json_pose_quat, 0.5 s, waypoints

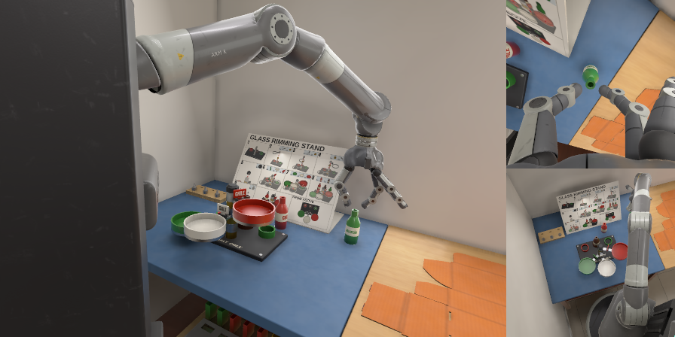R 295 -688 142, 0 0 -100, -38 -92 0, 29, tips 0 -27 176, 30 124 157, 0 25 178, -30 125 157. Base. Camera -484 -129 499, 92 -26 -29, -26 -96 5
{"arm": {"position": [0.295, -0.688, 0.142], "rotation": [0.001, 0.981, -0.194, 0.000], "gripper": 0.029, "thumb": [0.000, -0.027, 0.176], "index": [0.030, 0.124, 0.157], "middle": [0.000, 0.025, 0.178], "ring": [-0.030, 0.125, 0.157]}, "base": [0.000, 0.000, 0.000]}

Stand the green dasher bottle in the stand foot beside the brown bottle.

{"arm": {"position": [0.294, -0.688, 0.110], "rotation": [0.001, 0.981, -0.193, 0.000], "gripper": 0.021, "thumb": [0.000, -0.023, 0.176], "index": [0.030, 0.124, 0.158], "middle": [0.000, 0.021, 0.178], "ring": [-0.030, 0.124, 0.157]}}
